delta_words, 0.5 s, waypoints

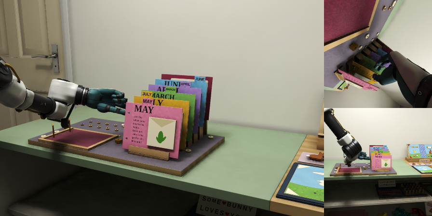R -118 272 1123, 84 17 -52, 48 21 85, 14, tips 15 32 125, 23 62 126, 6 61 125, -10 40 66, -22 39 60. Base. Camera 400, 0 23 97, 100 1 0

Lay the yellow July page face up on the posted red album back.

R right 25 down 5 near 14t500499500i500499500m500500500r500500500l501500500 B500500500
